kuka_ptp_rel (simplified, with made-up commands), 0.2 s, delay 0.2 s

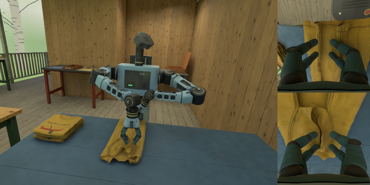R joints 95 2 -108 66 97 -73 -34, 532 32 53, 10 0 -99, -13 99 -1, 27, tips 19 -22 131, 19 21 131, -19 21 131, -19 -21 131. L joints 73 46 -99 143 62 -57 8, 250 0 41, -2 -50 -87, 2 87 -50, 27, tips 18 22 131, 19 -21 131, -19 -21 131, -19 21 131. Torso joints 619. Base. Camera 1215 129 533, -95 -10 -29, -12 99 6

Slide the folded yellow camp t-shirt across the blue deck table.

R: PTP_REL {A1 1.88, A2 -0.03, A3 -0.22, A4 -0.44, A5 2.10, A6 -0.61, A7 -2.09}
R: GRIP(30.0)
L: PTP_REL {A1 2.38, A2 -1.58, A3 1.59, A4 -1.13, A5 4.45, A6 -3.26, A7 -0.92}
L: GRIP(29.6)
